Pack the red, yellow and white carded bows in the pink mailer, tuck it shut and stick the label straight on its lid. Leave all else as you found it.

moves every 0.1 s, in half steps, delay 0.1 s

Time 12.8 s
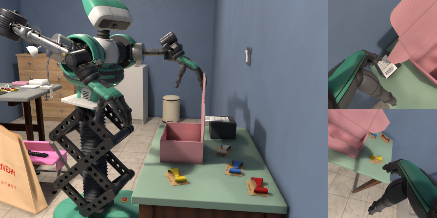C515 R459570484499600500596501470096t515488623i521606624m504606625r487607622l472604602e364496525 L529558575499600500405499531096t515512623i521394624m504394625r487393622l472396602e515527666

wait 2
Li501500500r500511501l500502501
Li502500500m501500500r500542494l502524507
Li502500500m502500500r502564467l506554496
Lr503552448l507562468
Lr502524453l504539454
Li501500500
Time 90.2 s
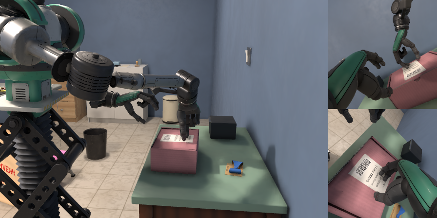C515 R519588501505599489512510599039t515521625i523578626m507572625r490541566l479539560e458526424 L484575531573567486434574510060t515491624i524416625m506416625r490460566l479461559e397550617

R497518494i500492499
R494502490i501492499
R488486492
R477488497i501494500
R466498505i500501501
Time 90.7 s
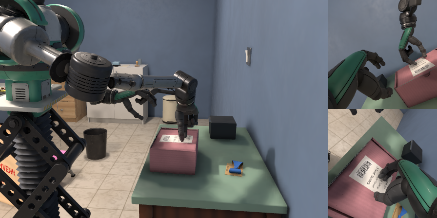C515 R516587500504599489512511599034t515521625i524569625m507572625r490541566l479539560e457526421 L484575532573567487434574510060t515491624i524416625m506416625r490460566l479461559e397548618

R470518505i500503501
R487526504
R496520503
R496514498i500504500
R495498497i501506501
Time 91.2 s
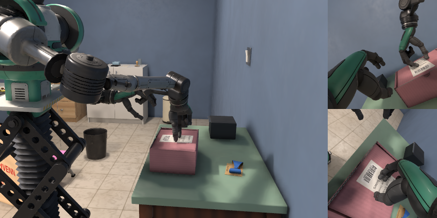C515 R512589501505599489512510599033t515521625i523568625m506571625r490541566l479539560e455527420 L484575532573567487434574510060t515491624i524416625m506416625r490460566l479461559e396548618

R489484499i501507501m500502501
R478486502
R469500504i499500500
R471518503i500498500
R486526502
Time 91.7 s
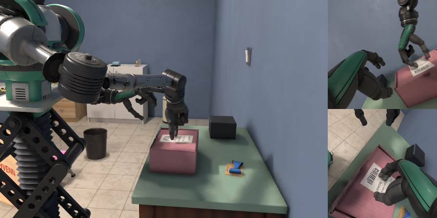C515 R507588501504599488512511599037t515521625i524574626m506573626r490541566l479539560e454527417 L484575532573567487434574510060t515491624i524416625m506416625r490460566l479461559e397548618

R496518500
R496514498
R497492496m500501500e504488497
R497468494t500498500i501504501m500503500
R500452487t500492500i500510500m500508500
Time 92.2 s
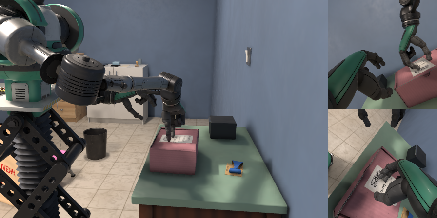C515 R506586501504599489512511599036t515521625i524572626m506573625r490541566l479539560e454525416 L484575532573567487434574510060t515491624i524416625m506416625r490460566l479461559e396548618

R499454475t500488500i500512500m500512500
R501460446
R501464420
R501466399
R501466394
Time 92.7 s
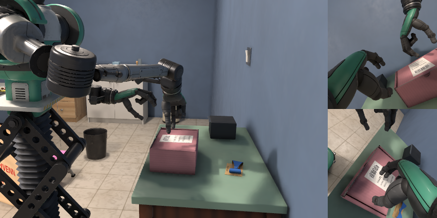C515 R506576485504599488512511599060t515509625i524584626m506584625r490541566l479539560e448520405 L484575532573567487434574510060t515491624i524416625m506416625r490460566l479461559e396548618

R499472407
R498478429
R500488462
R502494488
hold
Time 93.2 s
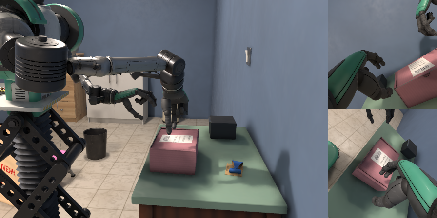C515 R506571470504599488512511599060t515509625i524584626m506585625r490541566l479539560e441516398 L484575532573567487434574510060t515491624i524416625m506416625r490460566l479461559e396548618

R500500500
hold
hold
hold
hold
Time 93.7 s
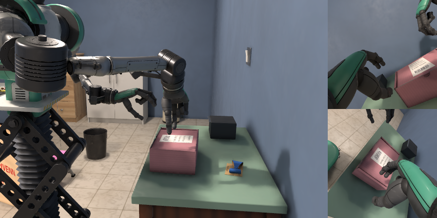C515 R506571470504599488512511599060t515509625i524584626m506585625r490541566l479539560e441516398 L484575532573567487434574510060t515491624i524416625m506416625r490460566l479461559e396548618

hold
hold
hold
hold
hold
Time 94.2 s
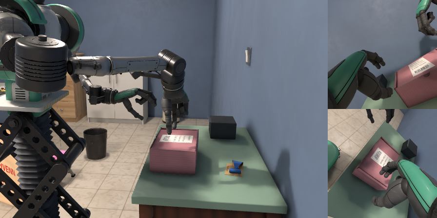C515 R506571470504599488512511599060t515509625i524584626m506585625r490541566l479539560e441516398 L484575532573567487434574510060t515491624i524416625m506416625r490460566l479461559e396548618

done
